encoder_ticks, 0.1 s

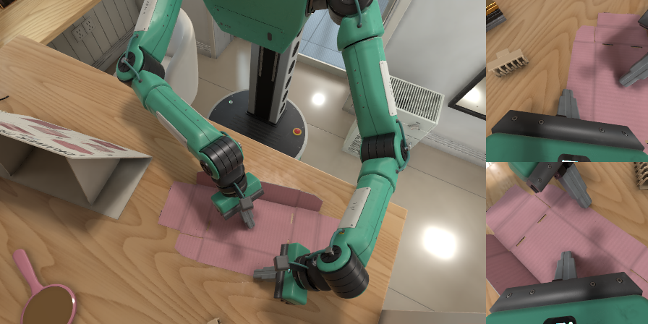R joints 70 -9 -73 66 -120 68 6, 632 270 18, 23 47 -85, 90 -43 1, 0. L joints 47 39 -24 73 -99 84 -67, 728 349 19, 29 -59 -75, -95 -27 -16, 0. Torso joints 556. Base. Camera 806 335 707, -41 -21 -89, -48 88 2
2843,1944,1217,2801,681,2818,2112,0,2579,2497,1780,2879,916,3006,1283,0,556,0,0,2048

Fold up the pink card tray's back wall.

2837,1939,1213,2787,684,2817,2105,0,2602,2486,1770,2843,915,3016,1271,0,555,0,0,2048
